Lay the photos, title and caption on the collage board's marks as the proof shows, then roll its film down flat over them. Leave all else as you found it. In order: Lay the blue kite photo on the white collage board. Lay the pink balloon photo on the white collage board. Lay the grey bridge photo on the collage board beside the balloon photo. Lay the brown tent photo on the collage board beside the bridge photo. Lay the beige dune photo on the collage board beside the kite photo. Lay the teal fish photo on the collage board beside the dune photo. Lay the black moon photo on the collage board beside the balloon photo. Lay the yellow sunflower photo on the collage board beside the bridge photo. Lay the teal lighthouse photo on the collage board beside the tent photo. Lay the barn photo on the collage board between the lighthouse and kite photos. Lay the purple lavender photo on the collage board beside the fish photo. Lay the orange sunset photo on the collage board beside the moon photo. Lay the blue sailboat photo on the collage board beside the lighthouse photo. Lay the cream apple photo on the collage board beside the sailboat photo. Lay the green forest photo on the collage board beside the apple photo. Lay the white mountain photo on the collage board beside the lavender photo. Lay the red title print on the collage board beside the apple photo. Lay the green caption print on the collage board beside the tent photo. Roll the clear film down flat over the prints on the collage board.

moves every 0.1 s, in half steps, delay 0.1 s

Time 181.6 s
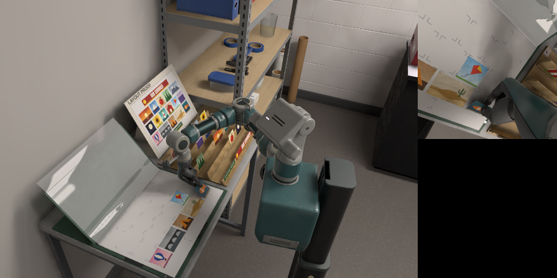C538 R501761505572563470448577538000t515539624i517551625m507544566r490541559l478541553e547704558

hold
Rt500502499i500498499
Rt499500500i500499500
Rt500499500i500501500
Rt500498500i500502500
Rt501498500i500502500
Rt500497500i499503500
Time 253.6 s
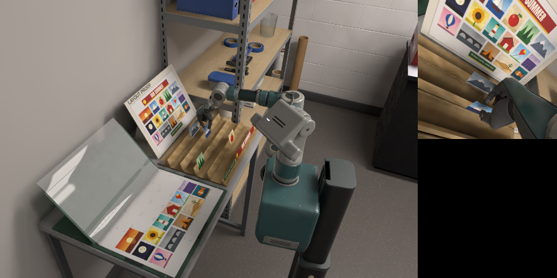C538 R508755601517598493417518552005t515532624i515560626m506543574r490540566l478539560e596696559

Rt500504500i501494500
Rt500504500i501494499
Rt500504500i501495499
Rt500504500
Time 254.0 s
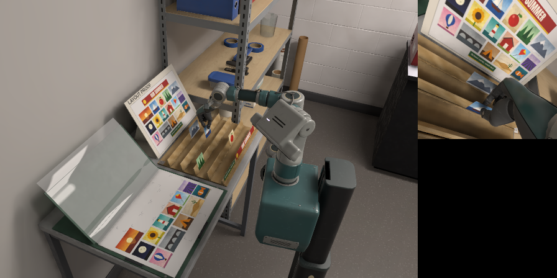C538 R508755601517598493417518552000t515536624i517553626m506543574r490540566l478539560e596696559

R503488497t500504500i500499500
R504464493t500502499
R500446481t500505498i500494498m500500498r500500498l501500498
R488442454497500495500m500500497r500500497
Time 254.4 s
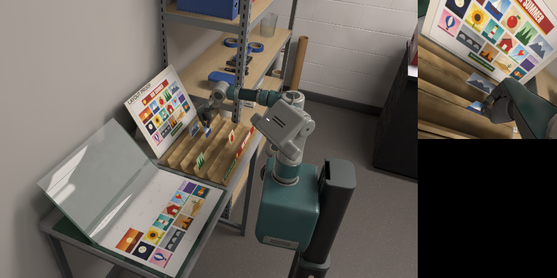C538 R508753601517598493417518552000t515539625i517552626m506543574r490540566l478539560e597696559

R471452426495500490500i501493498m500500497l501500497
R457474406494500487500t501505499m500500497r500500497
R451494398494500486500m500500497r500500497l500500497
R450504394494500486500i501495498m500500497
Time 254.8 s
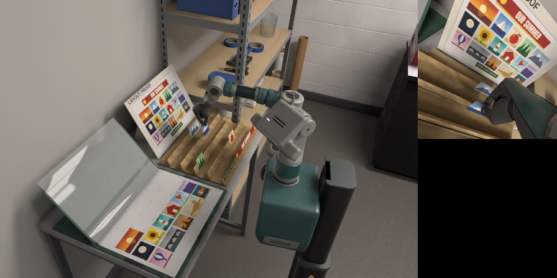C538 R503743588522597490418524552000t515539624i517550625m506543571r490540563l479539557e593696560

R448502393494500486500
R448502393494500486500m500500497r500501498l500501499
R450502394494500486500
R450502394492500485500i500498499m500501498l500501499e415510502
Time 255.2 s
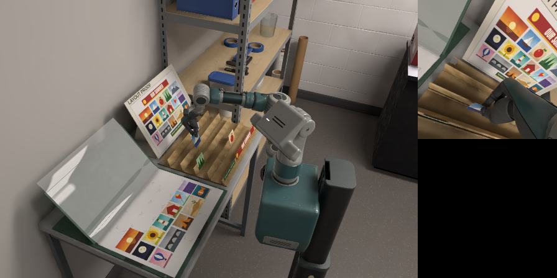C538 R492744563533593486421536551000t515538625i517548625m506543567r490540560l479540554e575701562

R450502394492500485500e409510496
R450500394494500486500
R450504394494498486500
R450504394494500486500
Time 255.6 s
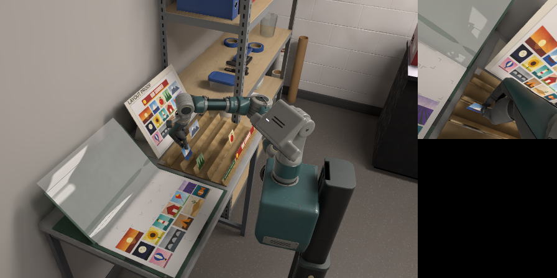C538 R482744542543588482426546549000t515538625i517548625m506544566r490541559l478540554e556703561

R450506394494500486500
R452508394494500486500
R452508394494500486500e408506460
R455508393494500487500
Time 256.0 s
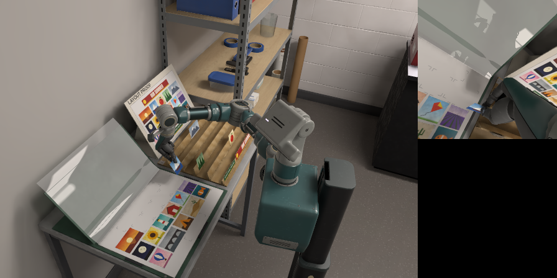C538 R473746523551583479430554547000t515538625i517548625m506544566r490541559l478540554e540706556

R453508392494500487500e414490449
R453510392494500487500e412490440
R452508394494500486500e416478435
R454510395494500486500e418484427
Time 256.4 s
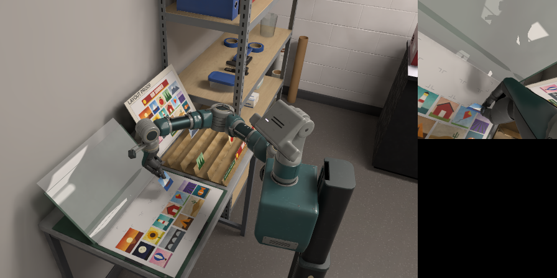C538 R463747501559577475436563544000t515538625i517548625m506544566r490541559l478540554e521704545

R452508394494500487500
R455510393494502487500t501508498i500499500r499501500
R455514397494502487500
R460522409495500488500
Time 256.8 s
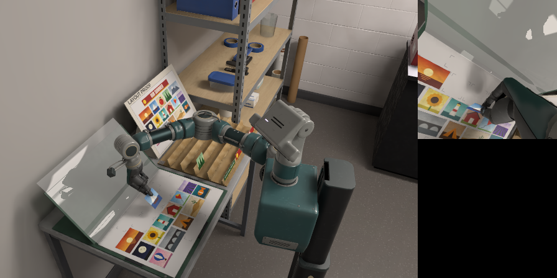C538 R453749479567569472444572541000t515538625i517549625m506544566r490541559l478540554e505703528

R469532427497500491500i501496499
R485542455
R495540482
R501524496499500502500
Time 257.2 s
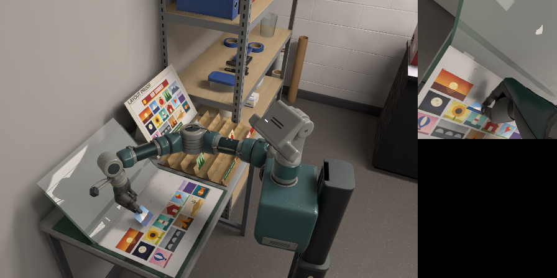C538 R446755464572563470449577539000t515540625i517551626m506544566r490542559l478540554e496707513

hold
hold
hold
R502504501500504500500
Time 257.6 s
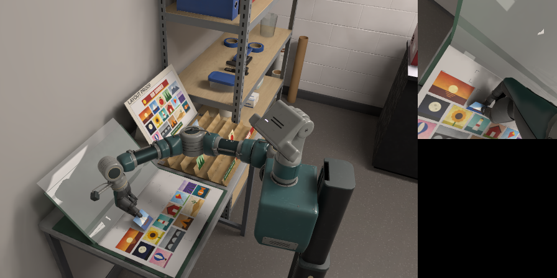C538 R446759463571563470449577539000t515540625i517551626m506544566r490542559l478540554e496709512

R502510501500506500500
hold
R503502499
hold
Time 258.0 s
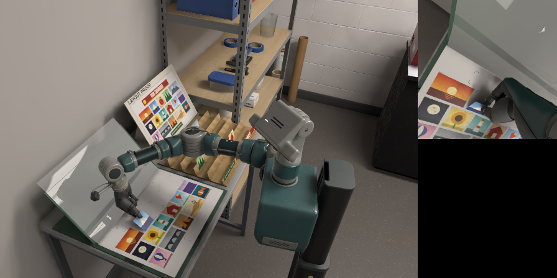C538 R446760464571563468450577540000t515540625i517551626m506544566r490542559l478540554e496710513

hold
hold
hold
R503500499
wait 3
Rt500503499i500497499
Rt500499500i500501500
hold
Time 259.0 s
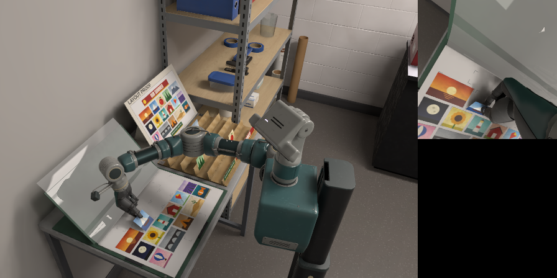C538 R446760464571563468450577540000t515539625i517551626m506544566r490542559l478540554e497710513

Rt500498500i500502500
Rt500498500i500502500
Rt500497500i499503500
Rt500492500i499509500m500499503r500500502l500500502
